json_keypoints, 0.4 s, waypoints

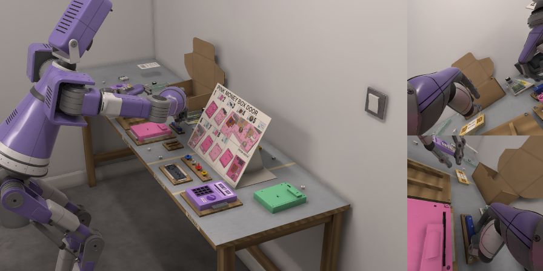R 601 98 21, 0 0 -100, 57 82 0, 1, tips 18 35 107, 18 59 108, 7 44 74, -10 41 66. L 536 281 90, 71 6 -71, -70 -6 -71, 11, tips 15 -34 125, 21 -60 125, 1 -61 127, -13 -60 122. Base. Camera -345 -2072 1122, 40 81 -44, 90 -45 0
{"right": {"points": [601.0, 98.4, 140.8, 595.1, 89.1, 20.8, 607.3, 106.7, 20.7], "thumb": [17.7, 34.8, 106.5], "index": [18.2, 58.9, 108.4], "middle": [6.7, 43.6, 73.5], "ring": [-9.8, 40.7, 65.6]}, "left": {"points": [451.1, 274.2, 174.4, 524.6, 280.3, 78.5, 546.8, 282.4, 100.8], "thumb": [14.9, -34.2, 124.6], "index": [20.8, -59.9, 125.0], "middle": [1.1, -61.4, 126.6], "ring": [-12.5, -60.1, 121.7]}, "base": [0.0, 0.0, 0.000]}

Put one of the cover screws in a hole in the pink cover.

{"right": {"points": [600.7, 97.8, 139.3, 594.9, 88.7, 19.4, 607.1, 106.1, 19.3], "thumb": [17.8, 35.0, 106.4], "index": [18.7, 58.7, 108.4], "middle": [6.7, 43.7, 73.0], "ring": [-9.8, 40.7, 65.0]}, "left": {"points": [450.9, 274.2, 174.7, 524.4, 280.3, 78.6, 546.8, 282.4, 101.2], "thumb": [15.0, -34.2, 124.7], "middle": [0.9, -61.2, 126.6], "ring": [-12.4, -60.0, 121.7]}}
